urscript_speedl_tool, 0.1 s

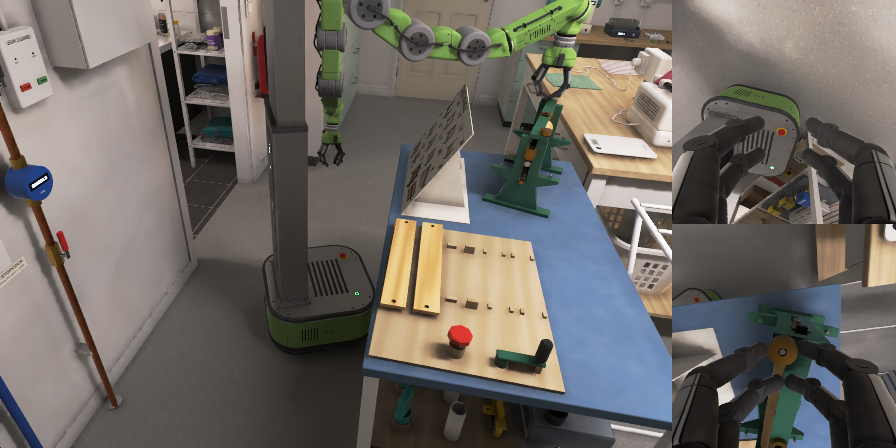R 681 462 1424, 0 100 0, 96 0 -29, 28, tips 18 -23 146, 18 21 146, -18 8 142, -18 -8 142. L 6 971 1921, -1 98 -21, 91 10 40, 40, tips 18 28 147, 18 -27 147, -18 -27 147, -18 27 147. Base. Camera 1574, 2 56 83, 100 -3 0

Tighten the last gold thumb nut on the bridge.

speedl(in_tool([0.007, 0.036, 0.002, 0.02, -0.02, -2.20]), a=5) # right
rq_move(173) # right
set_thumb([0.000, -0.014, -0.002]) # right
set_index([0.000, 0.025, -0.002]) # right
set_middle([0.000, 0.070, 0.013]) # right
set_ring([0.000, -0.070, 0.013]) # right
speedl(in_tool([0.000, 0.000, 0.000, 0.00, 0.00, 0.00]), a=5) # left
rq_move(174) # left
set_thumb([0.000, 0.000, 0.000]) # left
set_index([0.000, 0.000, 0.000]) # left
set_middle([0.000, 0.000, 0.000]) # left
set_ring([0.000, 0.000, 0.000]) # left
set_base([0.000, 0.000, 0.00])
